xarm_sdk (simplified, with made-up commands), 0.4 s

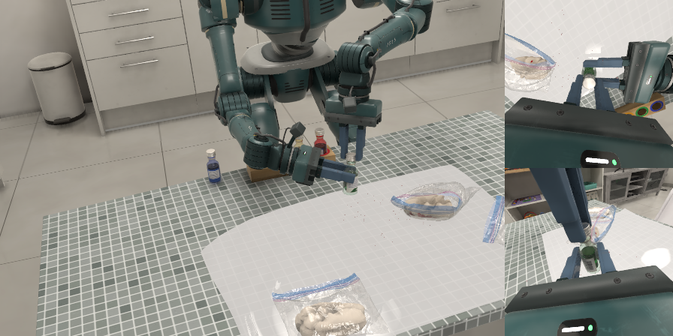R 595 -35 97, 37 89 -25, 93 -35 13, 30. L 590 -27 145, 11 -10 -99, -61 -79 1, 23. Base. Camera 1654 -372 745, -87 10 -48, 18 98 -11
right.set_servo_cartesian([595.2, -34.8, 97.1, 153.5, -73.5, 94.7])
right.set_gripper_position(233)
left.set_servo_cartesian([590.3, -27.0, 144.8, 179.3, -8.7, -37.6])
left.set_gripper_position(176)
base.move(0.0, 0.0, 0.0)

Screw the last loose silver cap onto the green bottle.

right.set_servo_cartesian([594.9, -34.7, 98.3, 154.1, -73.7, 94.3])
right.set_gripper_position(3)
left.set_servo_cartesian([590.7, -26.8, 143.6, 179.3, -8.7, -37.6])
left.set_gripper_position(254)
